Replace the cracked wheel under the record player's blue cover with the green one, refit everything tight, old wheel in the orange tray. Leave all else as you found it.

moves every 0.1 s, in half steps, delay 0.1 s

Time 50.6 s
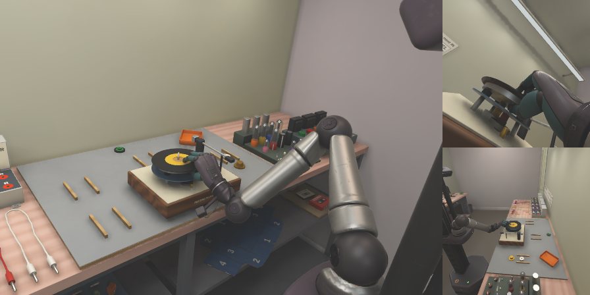C524 R486623489438524575476404510007t516525625i517551624m506544570r490541562l479540556e590578467

R503496497509498508500m500500497l500500498
R503494497511498507500t502535487m500500497r500500497l500501498
R502494499512500508500i505474486m500500497r500501497l500501498
R500492497512498508500m500501497l500501498
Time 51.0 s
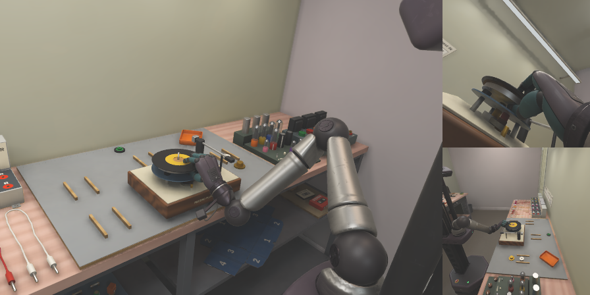C524 R487623488436518575479402505008t517524625i517549624m506544566r490541560l479540553e589580468

R502490499i505477487r500501498
R502486499r499501498l500501499
R500482500505500503500t501538486m500500499
R500480497r500500498
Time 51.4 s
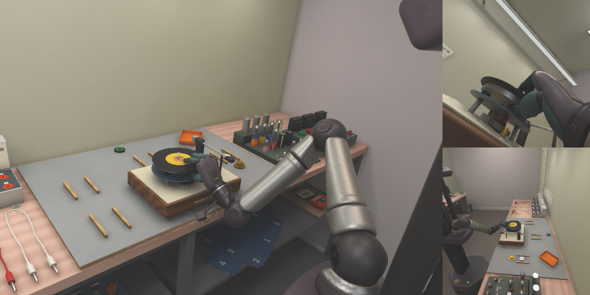C524 R487622488436513575481402501009t517522625i517548624m506545564r490543558l478541551e588581468

R500480497i504478488
R502480499501500502500
R502480499
R502480499e509496498
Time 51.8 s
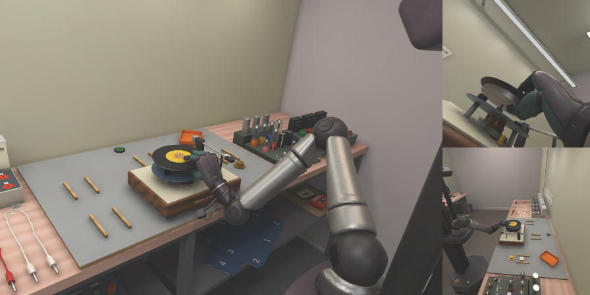C524 R487619488436512576482402500009t517522625i518548624m506545563r490544557l478542551e588579468

R502482499
R502482499
R502482499i504479488
R502482499
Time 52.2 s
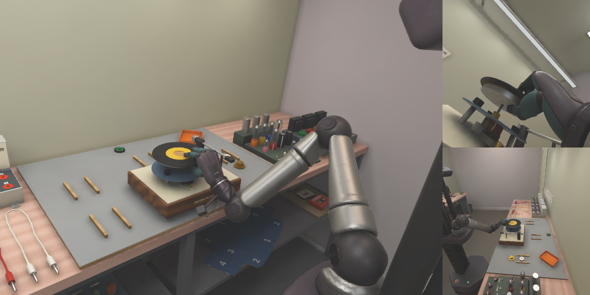C524 R487617488436512576482402500009t517522625i518548624m506545563r490544557l478542551e590577467

R502482499498500501500
R502482499
R502482499
R502482499498500501500
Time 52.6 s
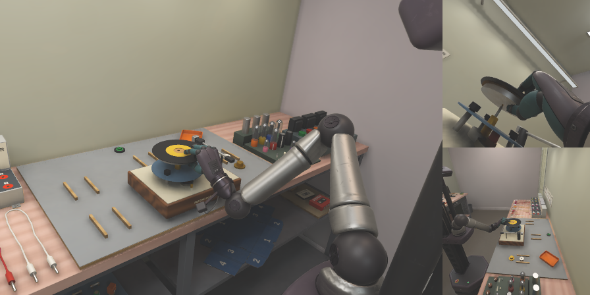C524 R487614488436513576482402501009t517522625i517548624m506545563r490544557l478542551e591575466

R502482499t500538486
R502482499497500500500
R502482499i504479489
R502482499
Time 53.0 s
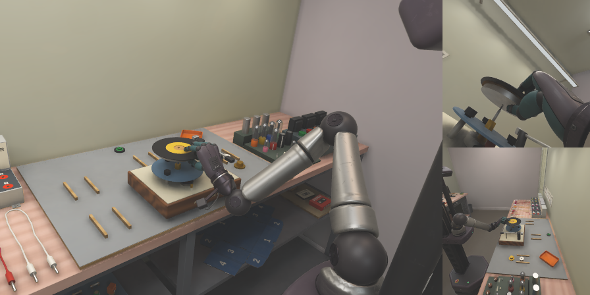C524 R486612488436514575481402502009t516522625i517548624m506545563r490544557l478542551e592573464

hold
hold
R503494497
hold
